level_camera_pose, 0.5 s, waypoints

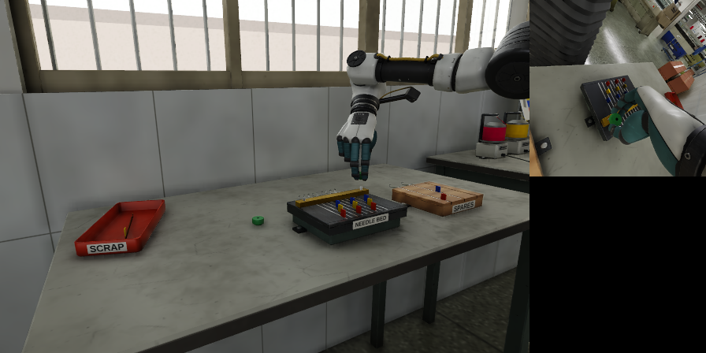R 218 172 724, 0 100 1, -48 1 -88, 18, tips 15 30 124, 23 63 125, 6 64 125, -10 42 56, -22 42 51. Base. Camera 267, -1 23 97, 100 4 0
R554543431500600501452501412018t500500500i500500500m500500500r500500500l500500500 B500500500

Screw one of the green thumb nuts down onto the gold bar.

R554546429500600500459500409004t501515495i499492498m500491497l501499501
